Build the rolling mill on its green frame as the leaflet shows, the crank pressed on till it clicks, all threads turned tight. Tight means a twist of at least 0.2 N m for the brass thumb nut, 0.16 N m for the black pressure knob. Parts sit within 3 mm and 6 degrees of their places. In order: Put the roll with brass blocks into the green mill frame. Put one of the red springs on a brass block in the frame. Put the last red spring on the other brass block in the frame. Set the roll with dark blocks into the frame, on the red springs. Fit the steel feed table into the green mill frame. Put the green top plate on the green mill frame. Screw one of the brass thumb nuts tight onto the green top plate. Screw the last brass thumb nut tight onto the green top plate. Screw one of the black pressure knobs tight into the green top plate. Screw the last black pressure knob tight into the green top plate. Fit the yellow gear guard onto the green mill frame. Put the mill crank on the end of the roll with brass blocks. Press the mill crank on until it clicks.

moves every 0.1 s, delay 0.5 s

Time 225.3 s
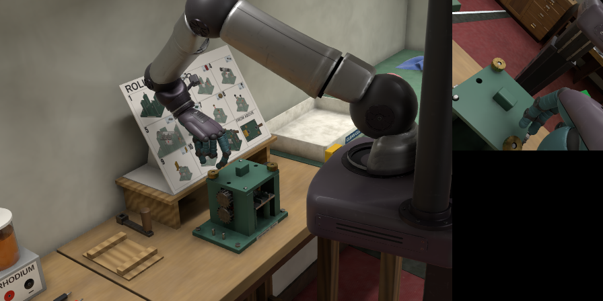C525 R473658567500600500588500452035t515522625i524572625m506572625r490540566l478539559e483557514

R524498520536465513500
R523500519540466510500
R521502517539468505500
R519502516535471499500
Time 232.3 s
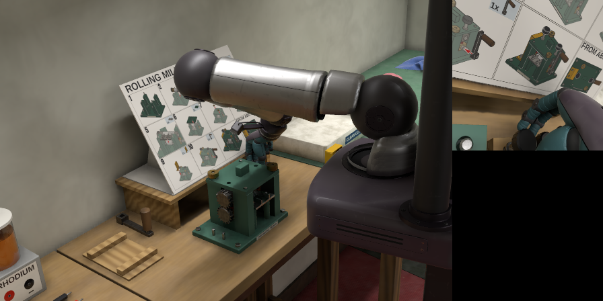C525 R502683606500600500465500594023t515528624i525566625m506567626r490541557l478541552e474588517

hold
hold
R500492499500495500500
R500483498501489500500
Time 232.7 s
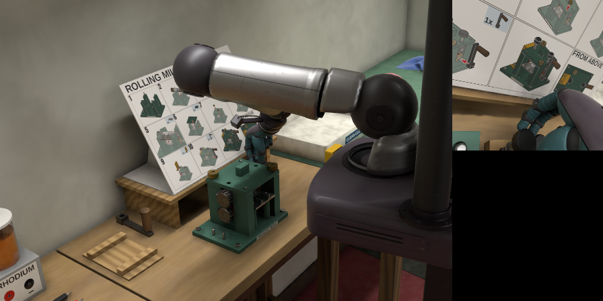C525 R502680606500600500465500594023t515528624i525566625m506567626r490542556l478542551e474585517

R500470498501480500500
R500460496500471500500e508482510
R499453493500460501500e512479517
R497450489500450501500e516478522
R495450485500442501500e518479525
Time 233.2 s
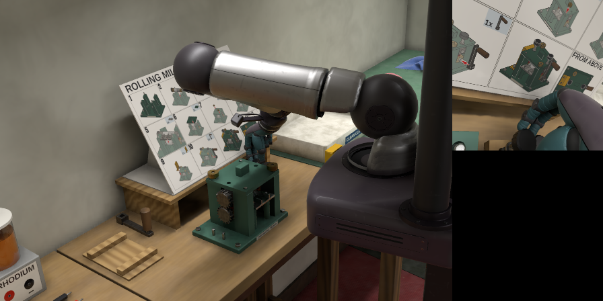C525 R501678605500600500460500592023t515528624i525566625m506567626r490542556l478542551e474584517

R494453481500438501500e518482524
R492458476500437501500e515486519
R490463472499437502500e516481515
R488469468499437501500e521464509
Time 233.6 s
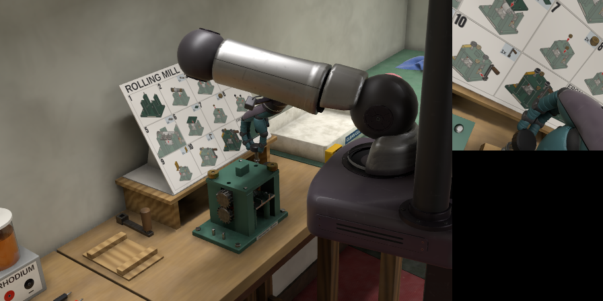C525 R501663603500600501425500566023t515528624i525565625m506567626r490542556l478542551e477577522

R487473465499437501500e528449504
R485478462499437502500e528448498
R484483460499437502500e520460492
R482490458499436501500e511472487
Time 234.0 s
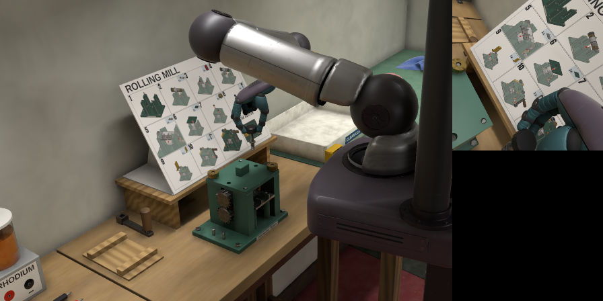C525 R498648596499600501400499498023t515528624i525565625m506567626r490542556l478542551e483571528

R481497456500436501500e498485479
R480505454499438501500
R480512454499441500500
R483520460499449500500
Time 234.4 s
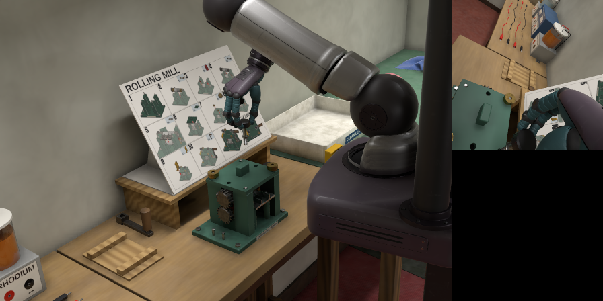C525 R493641583498600499428498430023t515528624i525565625m506567626r490542556l478542551e491555528

R487525469499459500500
R492526480499473500500
R496523489500484500500
R499515495
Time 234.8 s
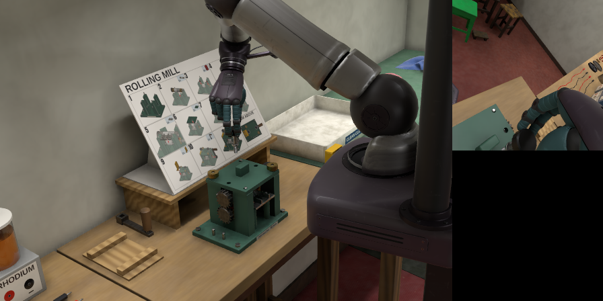C525 R486641568498600497494497400023t515528624i525565625m506567626r490542556l478542551e489551519

R501507498500497500500
hold
hold
hold
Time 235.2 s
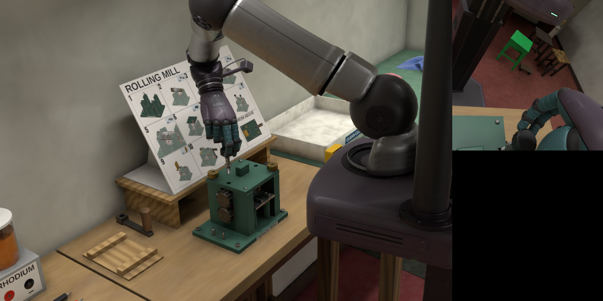C525 R483650559500600496533497406023t515528624i525565625m506567626r490542556l478542551e484555512

R501501500
R502503500
R502506499
R502507499
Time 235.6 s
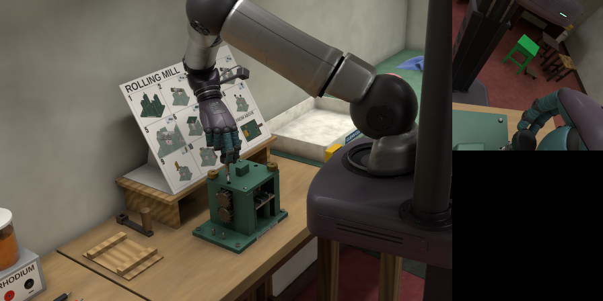C525 R483652559500600496536496407023t515528624i525565625m506567626r490542556l478542551e483556512

R501505499
R501502500
hold
hold
R501503500
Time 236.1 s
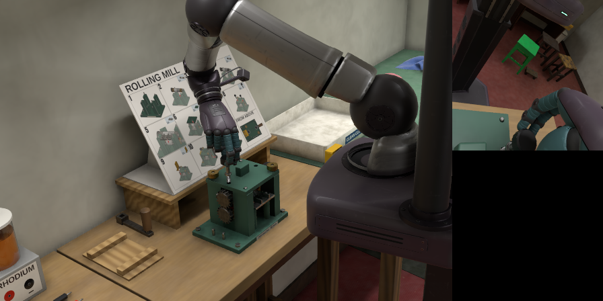C525 R483654559500600496536496407023t515528624i525565625m506567626r490542556l478542551e483556512

R501506500
R501508500
R501507500t503521493m499488495r500501500
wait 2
R501500500
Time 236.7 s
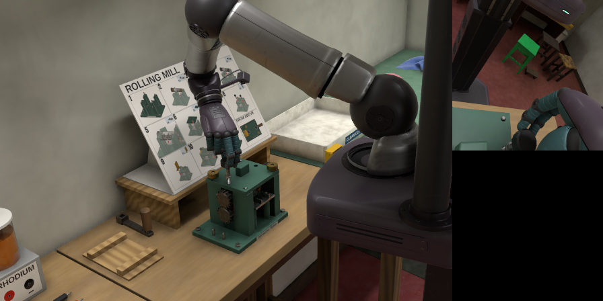C525 R483655559500600496536496407023t515528624i525565625m506567626r490542556l478542551e482557513

hold
hold
R501500499500515500500t502519494
R501500499500530500500
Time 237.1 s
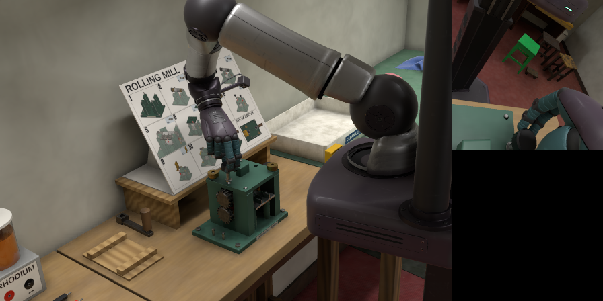C525 R483657559500600496536496407023t516528624i525566625m506567625r490543556l478542551e482559513

R502500499500549500500t501518495i498491497m500490496
R502500498500561500500t500518495
R501500498500568500500
R500500498501571500500i498492498
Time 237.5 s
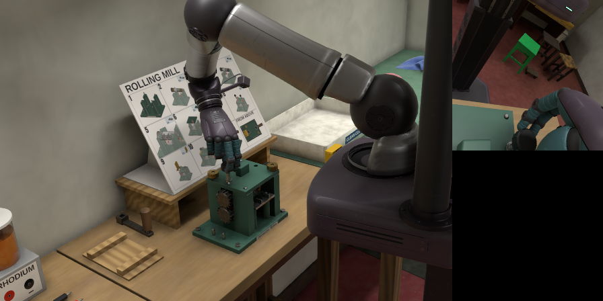C525 R483657559500600496532496405023t517528624i525566625m506567625r490543556l478542551e482558514

R500500498501571500500
R499500499500571500500
R499500499500571500500e508477472
R499500500500571500500
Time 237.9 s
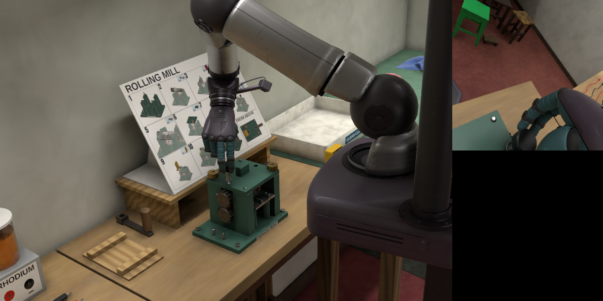C525 R483657558498600497467497406023t516527624i524565625m506567625r490543556l478542551e486554517

R499500500500571500500
R499500500500571500500t500518495m501492497e505480448
R499500500500571499500
R499499501500571499500e504489438
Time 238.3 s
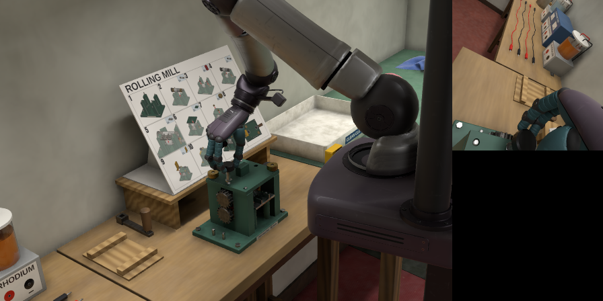C525 R483657558498600500407498463024t516527624i524565625m506566625r490543556l478542551e490545512

R500499501500571499500
R500499501500571500500
R500500501501571500500
R500500501501571500500
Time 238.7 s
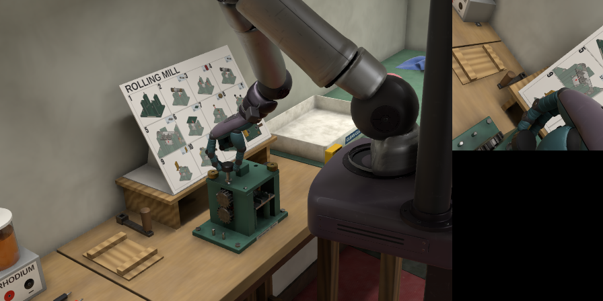C525 R482657558499600501412499547024t516527625i524565625m507566625r490543556l478542551e492538495

R500500500500571499500e488513491
R500499500500571499500
R501499501500571499500
R501500500500571499500
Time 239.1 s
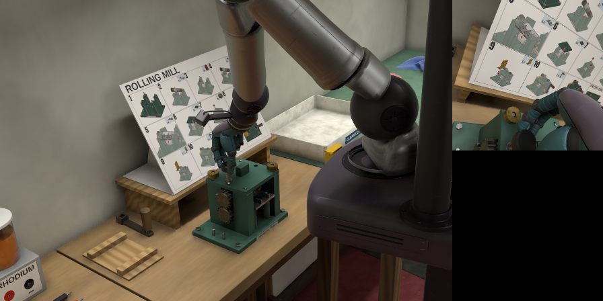C525 R482657558500600501478499597024t515526625i524565625m507566625r490543556l478542551e495536479

R501500500499571500500e475529534
R501500500499571500500
R501500500499571500500
R501500500499571500500
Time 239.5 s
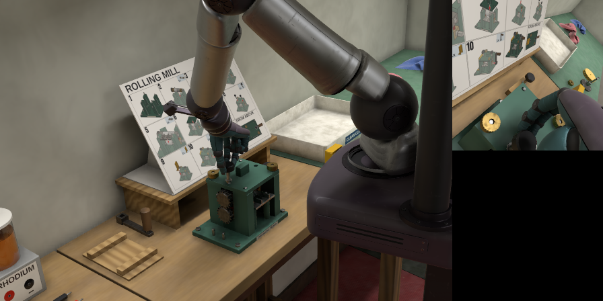C525 R482657558501600501559499580024t515527625i524565625m507567625r490543556l478542551e489542477

R501500500499571500500
R501500500499569501500
R501500499499561501500
R501500499499550501500
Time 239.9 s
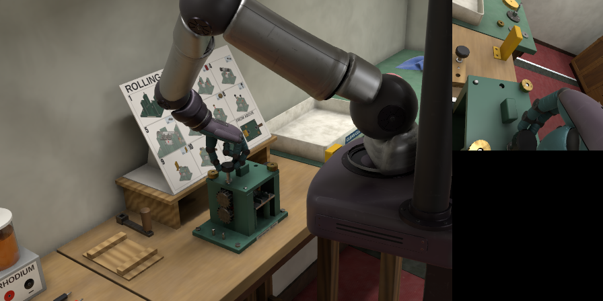C525 R482658559501600500600499507024t515527624i524565625m507567625r490543556l478542551e481552489

R500499499499531501500
hold
R500500499500504501500
hold
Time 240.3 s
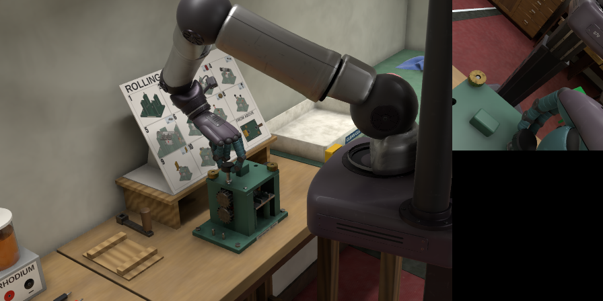C525 R483658559501600499573499431024t515528624i524566625m507568625r490543556l478542551e480558505

hold
Rt501513497i499493499m499492498
Rt500504499i499498499m500497499
Rt500499500i500501500m500501500
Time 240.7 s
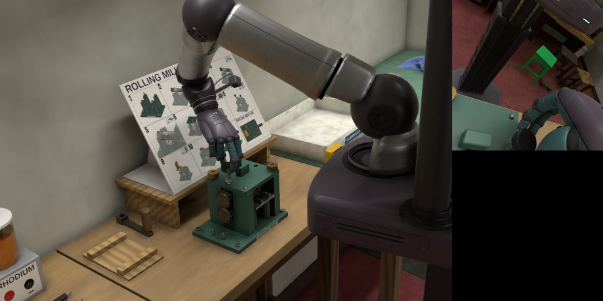C525 R483658559500600498551498414024t515528624i524566625m507568625r490543556l478542551e481558510

Rt500497500i500503500m500503500
Rt499495500i500504500m500505500
Rt499492500i499506500m500507500r500499502l501498504
R502499500t499495500i499505500m500503500r500498506l500499503
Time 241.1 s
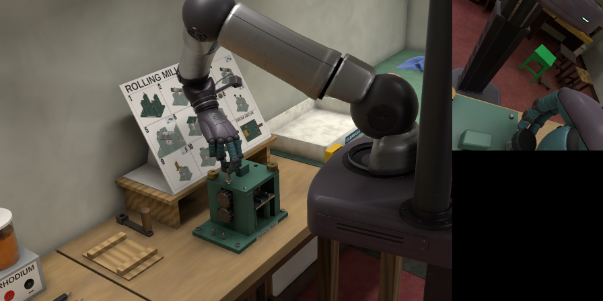C525 R483658558500600498551498414025t516527625i524566626m507568625r490543556l478542551e481558511

Ri500503500r500499504l501498506
R501499500500498500500l500499503
R501500500501486500500r500500502l500500503
R500500499501470500500i500499500l500500502
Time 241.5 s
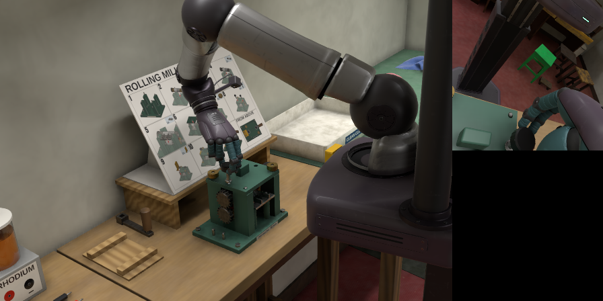C525 R482658558500600498551499414035t516522625i524571625m507573625r490543557l478541552e481558510

R501499498502452500500r500500502
R501499498501439500500r500500502
R501499499501431500500r500500502l501500501
R501499500500428500500r500500502l501500501
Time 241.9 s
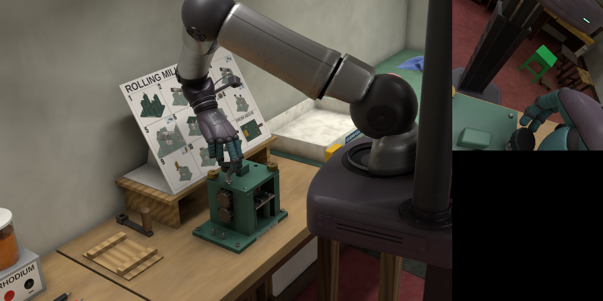C525 R482658558500600499555499416040t515519625i524574625m507574625r490541561l478540557e481558510

R501499500500427500500
R501499500500428500500r500499501
R501499500501428500500r500499501
R501499500501428500500
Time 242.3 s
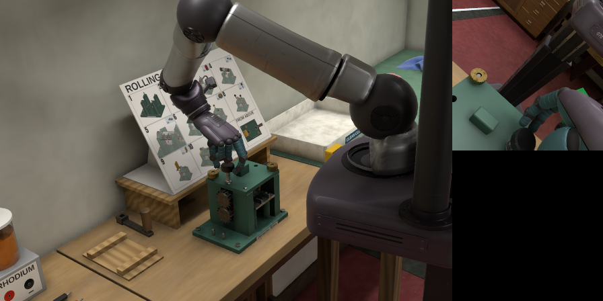C525 R482658558499600500594500467039t515519625i524573625m507574625r490541564l478539558e480555497

R502499499501427500500
R502499499501427500500
R502499499501427500500
R502500499500428500500
